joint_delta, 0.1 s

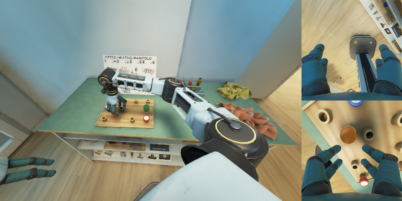R joints 74 32 -71 78 -105 97 -68, 550 -174 87, -1 0 -100, 35 -94 0, 44, tips 19 -30 131, 19 30 131, -19 30 131, -19 -30 131. L joints 80 54 -61 126 -82 110 -18, 369 184 208, 0 0 -100, 0 -100 0, 112, tips 19 66 131, 19 -66 131, -19 -66 131, -19 66 131. Torso joints 609. Base. Head -41 44. Camera 116 -54 553, 54 -48 -69, -66 -75 0

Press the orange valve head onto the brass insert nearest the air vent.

R518430494398486487504501t500500500i500500500m500500500r500500500 L500500500501501500501500 B500500500
